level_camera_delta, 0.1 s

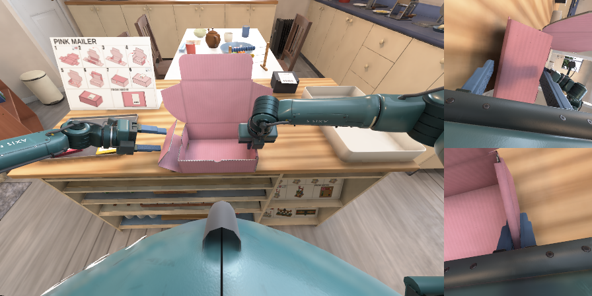R 106 435 401, 1 94 34, 100 -1 1, 9. L -207 393 387, 84 43 33, 45 -89 2, 77. Base. Head 0 48. Camera 1274, 0 74 67, 100 0 0

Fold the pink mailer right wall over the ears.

R500500500500500500491 L509510506501500493500 B500500500
